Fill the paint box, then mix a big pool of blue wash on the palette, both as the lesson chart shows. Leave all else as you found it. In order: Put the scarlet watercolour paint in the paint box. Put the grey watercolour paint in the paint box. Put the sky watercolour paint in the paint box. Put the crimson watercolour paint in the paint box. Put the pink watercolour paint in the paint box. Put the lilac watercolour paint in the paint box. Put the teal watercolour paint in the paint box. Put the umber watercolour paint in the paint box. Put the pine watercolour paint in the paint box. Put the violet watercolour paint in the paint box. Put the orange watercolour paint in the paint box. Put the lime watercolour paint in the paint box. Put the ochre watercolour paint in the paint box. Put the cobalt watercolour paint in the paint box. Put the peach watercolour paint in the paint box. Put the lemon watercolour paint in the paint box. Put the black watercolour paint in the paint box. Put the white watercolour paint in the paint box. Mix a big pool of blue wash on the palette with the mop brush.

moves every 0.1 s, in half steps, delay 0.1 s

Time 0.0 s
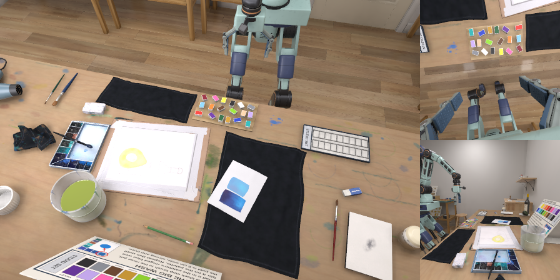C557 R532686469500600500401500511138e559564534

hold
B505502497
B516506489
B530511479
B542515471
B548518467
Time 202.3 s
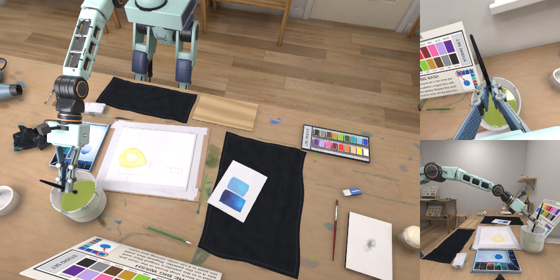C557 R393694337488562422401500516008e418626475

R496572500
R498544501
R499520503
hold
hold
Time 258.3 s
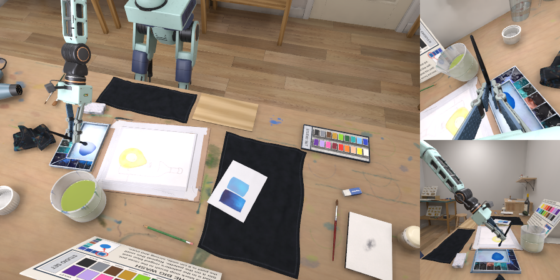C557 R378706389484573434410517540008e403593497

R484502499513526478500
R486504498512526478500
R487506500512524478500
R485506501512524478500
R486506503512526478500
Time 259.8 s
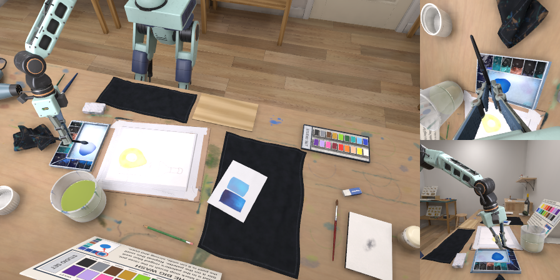C557 R369712392506595471481530593008e406610484

R494512510513526478500
R496512511512526478500
R497512513511524477500
R499512512511524477500
R499512512512526478500
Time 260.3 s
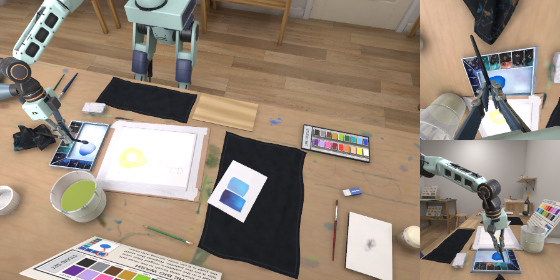C557 R368715396520596479510519598008e398621482

R502512513512526478500
R501512515511524477500
R502510513511524477500
R502510513510522479500
R504514507507514487500
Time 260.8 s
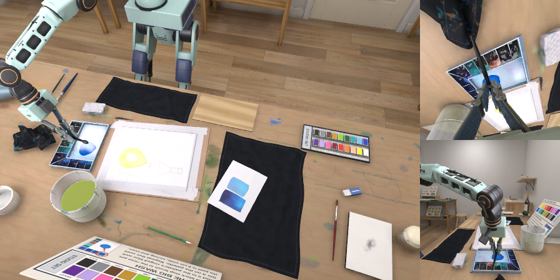C557 R368718399536592482536504593008e391632482

R504518503
R505512502501500497500
hold
R500500500500500500500
hold
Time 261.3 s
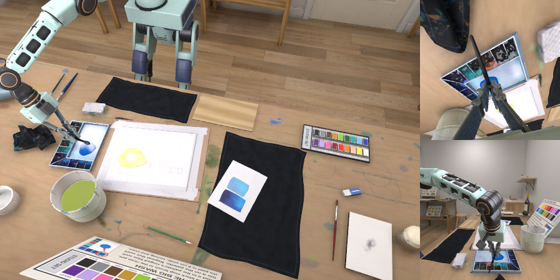C557 R369721400539590483539500592008e389636482

hold
hold
R500510500
R501520502
R501526502
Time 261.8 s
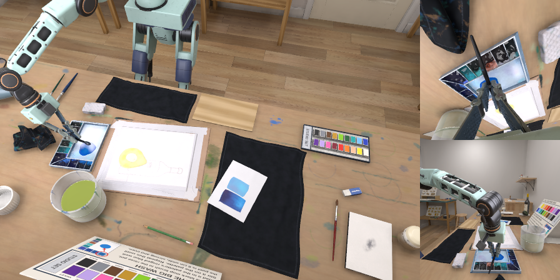C557 R369723400539591483539500592008e389636482

R499526503
R498522501
R500514500
R500508500
hold
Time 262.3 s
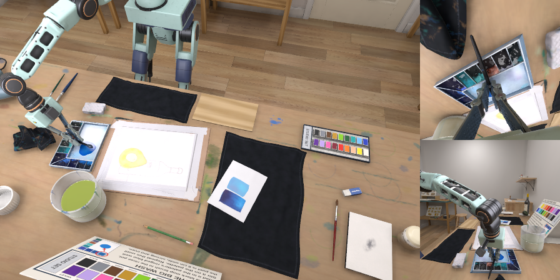C557 R369728400539591483539500592008e388639482

hold
R500504500500498500512
hold
hold
hold
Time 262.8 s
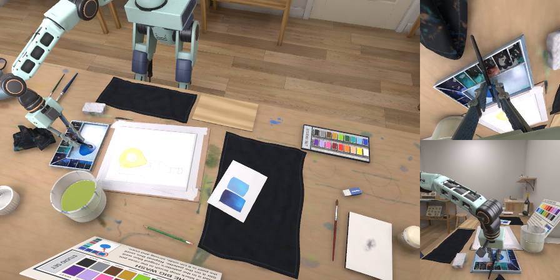C557 R369728400539591484539500592020e388640482

R500492500
R500476500
R502450504
R503420510
R507406523500500500539
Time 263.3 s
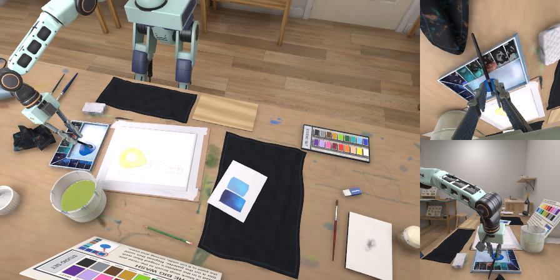C557 R369720401539591483539500592021e389635482

R514406540e530394519
R518410554503500501500e535390529
R518416558e530400537
R515432551
R510452538
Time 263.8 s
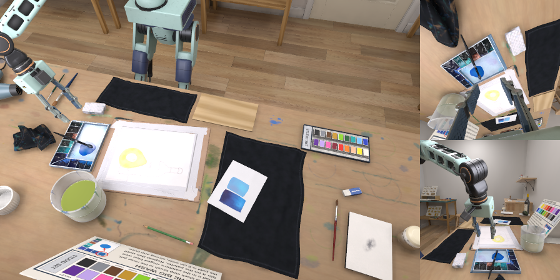C557 R373696413538591483540501592059e396606490

R506474521
hold
hold
hold
hold
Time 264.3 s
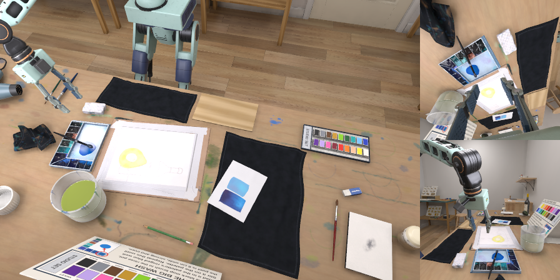C557 R374691417539591484539500592060e399599494

hold
hold
hold
hold
hold
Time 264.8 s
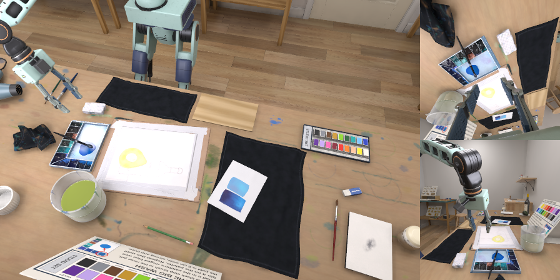C557 R374691417539591484539500592060e398599494

hold
hold
hold
hold
hold
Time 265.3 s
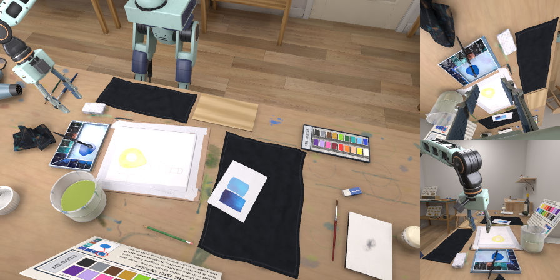C557 R374691417539591484539500592060e398599494

hold
hold
hold
hold
hold
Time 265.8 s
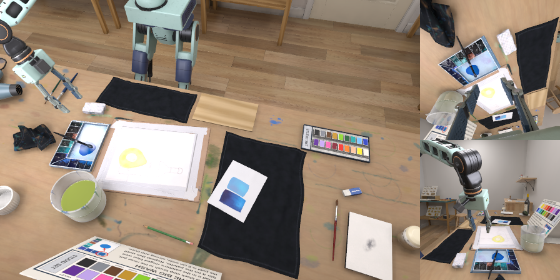C557 R374691417539591484539500592060e398599494

done
